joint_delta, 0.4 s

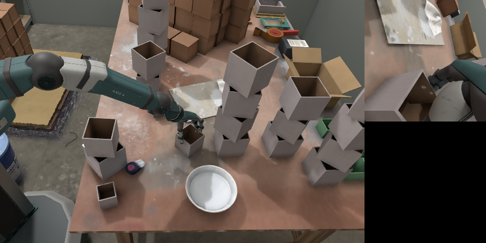R joints -42 75 52 12 -34, 632 514 864, 33 -15 -93, 36 93 -2, 79, tips 15 1 126, 21 95 126, 4 94 125. Torso joints 711. Base. Camera 831 -154 1709, -23 63 -74, 91 42 8

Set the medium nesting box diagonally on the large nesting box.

R500464523513500485t501527500i500484501m500488499 B500500500
